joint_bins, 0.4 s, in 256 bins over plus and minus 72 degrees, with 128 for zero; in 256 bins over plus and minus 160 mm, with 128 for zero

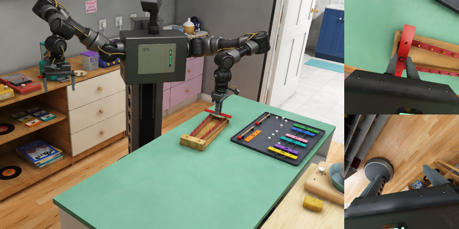R joints -1 128 1 117 -70 33 124, 350 -528 1027, 0 0 -100, 0 -100 0, 110. L joints 112 43 -118 134 -70 3 41, 396 280 850, 0 0 -100, 68 -73 0, 24. Torso joints 630. Base. Camera 1994 -528 1688, -85 29 -44, 30 95 5

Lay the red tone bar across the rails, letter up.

128 128 128 128 128 128 128 255 126 128 127 127 129 126 128 1 128 128 128 128
